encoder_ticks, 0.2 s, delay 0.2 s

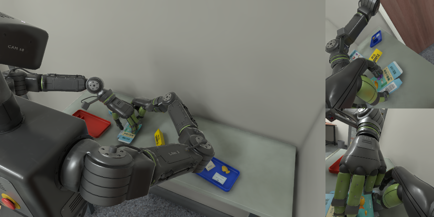R joints 58 25 -69 69 116 -52 -44, 504 14 19, -26 42 -87, 38 87 31, 13, tips 15 33 124, 24 61 126, 6 61 125, -10 40 66, -21 39 60. L joints 66 34 -84 95 101 -44 -45, 437 -4 22, 1 -20 -98, 1 98 -20, 45, tips 15 -16 124, 23 -78 125, 6 -74 124, -9 -40 60, -21 -40 54. Torso joints 380. Base. Camera -190 -440 773, 70 31 -65, 41 -91 1
2705,2332,1263,2834,3364,1453,1543,13,15,33,124,24,61,126,6,61,125,-10,40,66,-21,39,60,2797,2436,1097,3127,3199,1544,1533,45,15,-16,124,23,-78,125,6,-74,124,-9,-40,60,-21,-40,54,380,0,0,2048

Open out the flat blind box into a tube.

2699,2330,1263,2829,3363,1455,1534,20,10,26,125,24,61,126,6,61,125,-10,40,66,-21,39,59,2786,2437,1105,3121,3214,1545,1509,8,17,-39,120,23,-61,124,6,-63,123,-9,-41,57,-21,-41,52,379,0,0,2048
